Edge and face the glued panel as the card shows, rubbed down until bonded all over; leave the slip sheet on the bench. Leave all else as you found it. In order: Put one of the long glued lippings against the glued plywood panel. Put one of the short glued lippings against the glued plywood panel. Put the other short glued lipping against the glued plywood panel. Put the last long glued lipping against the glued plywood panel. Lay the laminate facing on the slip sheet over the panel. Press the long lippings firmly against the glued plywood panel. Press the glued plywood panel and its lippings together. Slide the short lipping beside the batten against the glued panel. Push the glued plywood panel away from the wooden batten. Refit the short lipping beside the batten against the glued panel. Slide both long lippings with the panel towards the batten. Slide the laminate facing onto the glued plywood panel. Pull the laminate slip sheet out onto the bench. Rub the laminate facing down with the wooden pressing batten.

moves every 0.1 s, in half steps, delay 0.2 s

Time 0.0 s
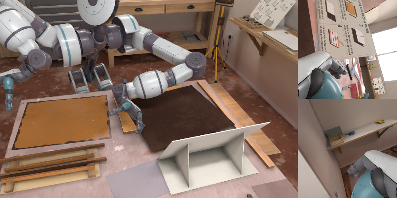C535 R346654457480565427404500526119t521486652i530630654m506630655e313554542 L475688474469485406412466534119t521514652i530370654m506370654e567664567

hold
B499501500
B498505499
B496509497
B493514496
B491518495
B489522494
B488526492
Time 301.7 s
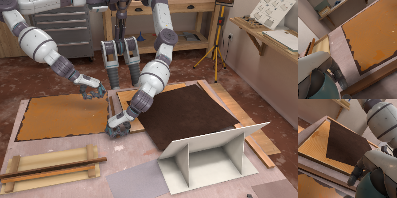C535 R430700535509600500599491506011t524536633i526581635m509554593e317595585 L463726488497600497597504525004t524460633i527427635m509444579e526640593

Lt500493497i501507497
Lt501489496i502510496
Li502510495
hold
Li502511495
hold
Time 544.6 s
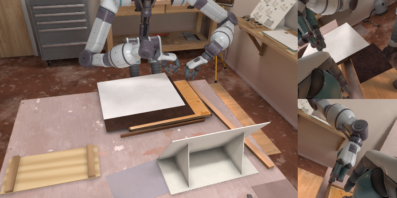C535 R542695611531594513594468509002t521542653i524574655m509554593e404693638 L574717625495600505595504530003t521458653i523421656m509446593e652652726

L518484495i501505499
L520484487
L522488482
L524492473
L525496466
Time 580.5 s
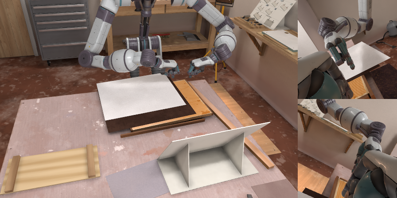C535 R543707612529594517592467521000t529554600i526560654m508554593e403692637 L572708613466594499589532531000t530445600i526441653m508445593e646661725

R513512502 L485508506
R514512504 L482508505
R514512504 L482508505
R513514502 L483508507
R514514501 L485508506
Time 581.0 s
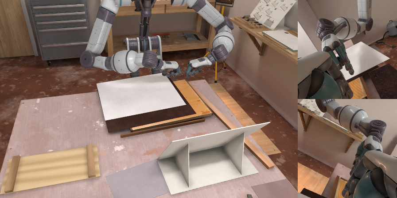C535 R546710613529594517592467521000t529554600i526560654m508554593e406694638 L568710615466594500589532531000t530445600i526441653m508445593e645663725

R514512501 L485508506
R513512502 L485508506
R510510502 L485506506
R510506502 L486504503
L488502504
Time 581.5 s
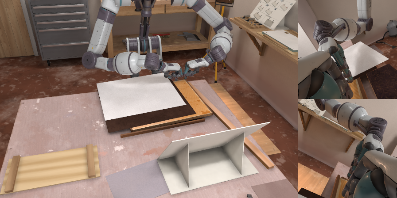C535 R549713614530594517592467520000t529554600i526560654m508552591e408695638 L565712616466594499589533532000t530445600i526441653m509448591e643664726

L490502503
hold
R507500501m500503503
hold
R502500499 L493502504m499497504
R498502496m500504504
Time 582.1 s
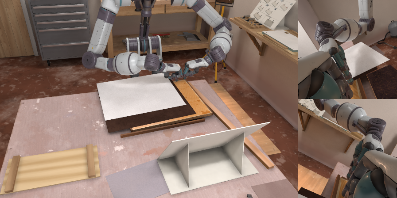C535 R549714614531593517592466520000t529554600i526560654m508552590e408695639 L564712616465594499588534533000t530445600i526441653m509448590e643664727

R495502496 L495504503m499496504
R494502497m500504504 Lm499496504
R494500497m500504504 L497504504m499496504
R495500498 L497504504
hold
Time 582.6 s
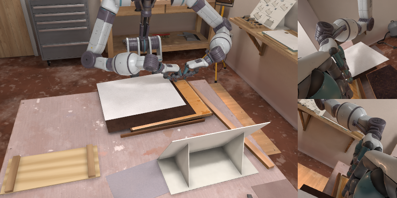C535 R547714613531594517592466520000t529554600i526560654m508555593e406695639 L564713616465594499589533532000t530445600i526441653m508445594e643664727

R502498499
Lm500499501
Rm500501501
R502498499
R502500499 L496504502m501500500
R502504499m500500501 L496506502
R503504501 L498508501
R503504501 L498508501m500501499
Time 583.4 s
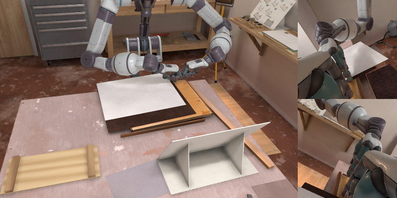C535 R547715613530594517592467520000t529554600i526560654m509556594e406694639 L564713616465594499589533532000t530445600i526441653m509444594e643664727

R503504501m501500500 L498508501
R500504500m500500499 L498508501m499501499
R500506500 L498508501
R500508500 L499506498
L499504498
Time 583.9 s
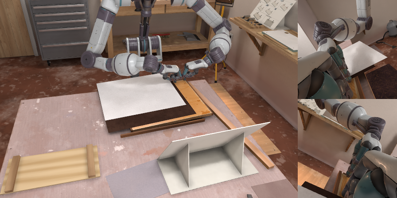C535 R547716613530594517592467520000t529554600i526560654m509555593e406694639 L564715616466594499589533531000t530445600i526441653m508445593e642665727

hold
Rm500500501 L500502500
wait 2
R500510500 L500504500
R500512500500500500500 L500506500498502501500m501500500
L500506500
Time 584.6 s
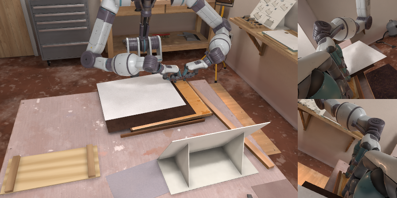C535 R547716613530594517592466520000t529554600i526560654m509554593e406694639 L564716617466594499589533531000t530445600i526441653m508446593e642665727

R500514500500500500500 L501506497500500500500i499497501
R500516500m499500500 L501508497501500502500
R498518501500500500500 L502510499
L502512499i499496501
R500520500m500500499 L501514497500500500500
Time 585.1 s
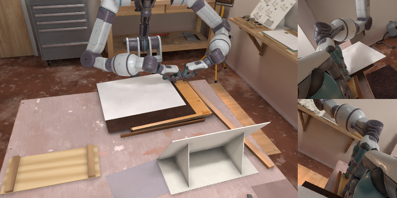C535 R547716613532593518591465520000t529554600i526560654m508554593e406694640 L564716617464593499589535530000t530445600i526440653m509446593e641666727

Ri500498499 Li499496501
Rm501500500 Li499494502
L501514497i500500501
R500520500i500499500 Li499494502
Ri500500501 Li499497501
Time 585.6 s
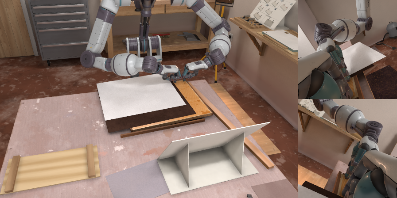C535 R547716613533593518591464520000t529554600i526561654m509554593e406694640 L564716617464593498589535530000t530445600i526440654m509446593e641666727

R500522500i500499500 L499516498i500499500
R500524500i501497499 L499520498i499497501
L501522497i499497500
R500526500 L501524497i499498500
Li500498500
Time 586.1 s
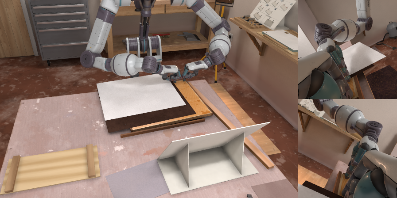C535 R546716612533593517591464520000t529554600i526561654m509554593e405694640 L564717617463593498589536530000t530445600i526440653m509446593e641666727

Ri500496499 L501524497i501506498
Li501507498
Li501509497
Li501504499
R502528499 L504526498i501506498
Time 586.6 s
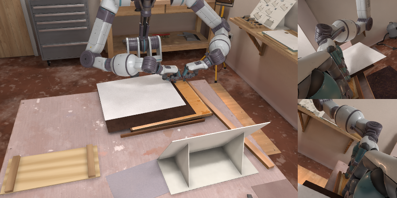C535 R546716613533593518591464520000t529554600i526561654m509554593e405694640 L564717616463593498588536530000t530445600i526442653m509446593e641666727

R502530499 L504528500i501508497
R500532500 L502530499i502509496
R500534500 L502532499i502511495
R502536499 Li502512495
R503538501 L504534500
R503538501500500504500i500497499 Li502512494
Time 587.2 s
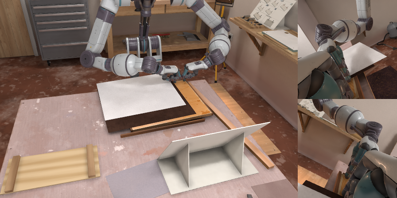C535 R546716613534593518591463520000t529554600i526561654m509554593e405694640 L563717616463593498588536530000t530445600i526443652m509446593e641667727

hold
Li502513494
Li498510495
Li499510495
R503540501 L510536497i502510495
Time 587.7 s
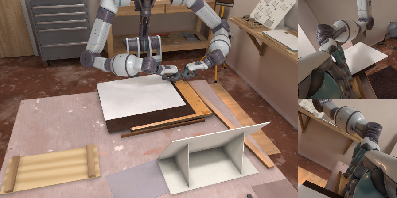C535 R546716613534592518591463520000t529554600i526560654m509554593e405694641 L563717616463593498588536530000t530445600i528446651m509446593e641667727

L511536499i502510495
R503542501
R503544501 L508538502
R503546501 L507538505i502513494
L507540505
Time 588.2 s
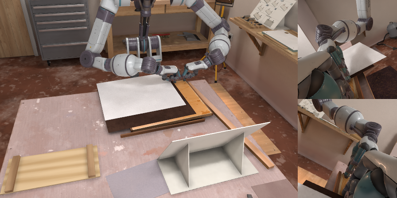C535 R546716613535592518590462520000t529554600i526561654m509554593e405694641 L564717616463593497588536530000t530445600i528444652m509446593e641666728

R504548500 Li503516493
Li503514493
Li503513494
hold
hold
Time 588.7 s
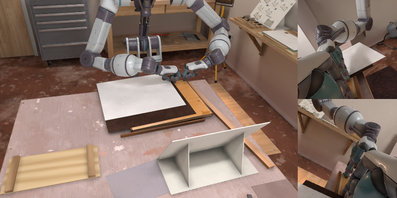C535 R546716613535592518590462520000t529554600i526560654m509554593e405694641 L564717617463593497588536530000t530447600i526443653m509446593e641666728

hold
L506538499502500499500
R503550501 L506540499
L504542500t500498500i502512495
R503552501 Li502511494
Ri500497499 L504544500
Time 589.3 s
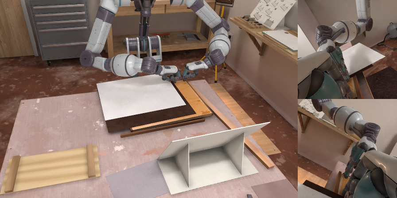C535 R546716613535592518590462520000t529554600i526561654m509554593e405694641 L564717617462592497588537530000t530448600i526443652m509446593e640666728

Ri500498499 Li502511494
Li503514494
Ri500499499 Lt500499499i502512495
Li502513495
Li503514494
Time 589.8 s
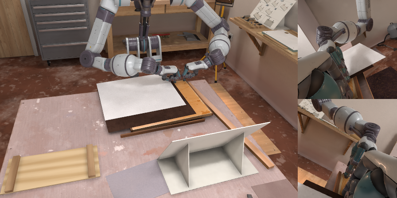C535 R546716613535592518590462520000t529554600i526561654m509554593e405694641 L564717617462592497588537530000t530446600i526443653m509446593e640666728

Ri500500499 Li502512495
R503554501i500501500 L504546498t500499500i502511495
L504546498i502510495
R503556501501498506500i500502500 L504548498
R504556500 L504550500504500498500i502511495
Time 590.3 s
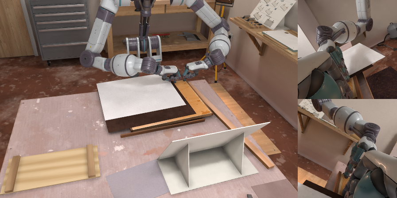C535 R546716613535592518590462520000t529554600i526561654m509554593e405694641 L564717617462592497588537530000t530446600i526442653m509446593e640666728

R504556500i500502500 Li501509496
hold
Ri499502500 Li502510495
Ri499503500 Li502511495
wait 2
Ri499503501 L506552499i502512495
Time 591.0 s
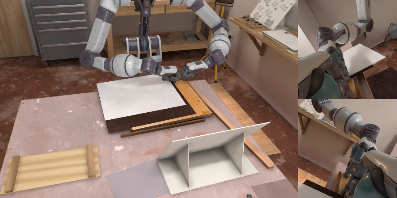C535 R546716613536592518590461520000t529554600i526561654m509554593e405694641 L564717617461592497588538530000t530445600i526442653m509446593e640667729

R504558500i499504501 Li502513494
L506554499
R507560501i500501500 Li503514493
L506556499
hold
Li503513494
hold
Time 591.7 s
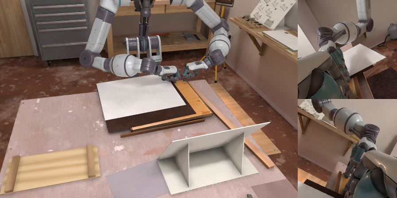C535 R546717613536591518590460520000t529554600i525562654m509554593e404694641 L564717617461592497588538529000t530445600i526443653m509446593e640667728

Ri500502500
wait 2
R507558501i499503500 L506554499
R507554501 L506550499
R507550501 L506546499
R507544501498500510500 L506540499
R507538501 L506536499
R506534499500500509500i499504500 L506530499
R504528500 L507524501503500494500
R504522500i499505501 L506520499
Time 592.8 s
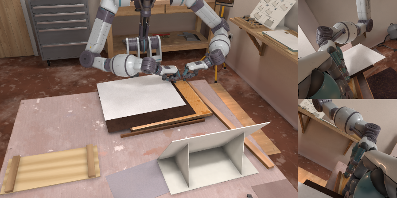C535 R546716613535592518590462520000t529554600i526561654m509554593e405694640 L564717617461592497588538530000t530445600i526443652m509446593e640667728

R504518500 L504514500
R504512500 L507510501
R503508501500500504500i499506501e507502505 L505504502
R503502501i499508502 L503500501503500496500
R504496503 L501494502i501503498
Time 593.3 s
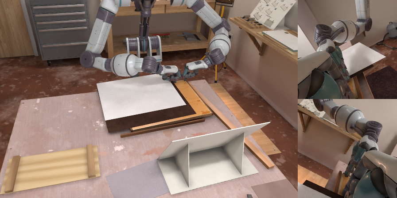C535 R546716612532593518591464521000t529554600i526561654m509554593e406695640 L564716617463593498589535530000t530445600i527449650m509446593e642665728

R502492504i499505501 L499490503i498493504
R500494504i500499500 L497494504i498489505
R500496504i500497499 L499498503
R501500502i500497499 L501500502i500499500
Li500499500
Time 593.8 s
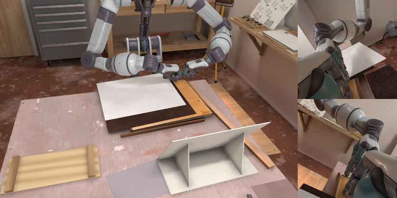C535 R547713613531593518592465521000t529554600i525562654m509554593e407695639 L565713617465594499589534530000t530446600i526441653m509446593e643664727

Ri500499500
hold
Ri500499500
hold
R499506503 L499508503
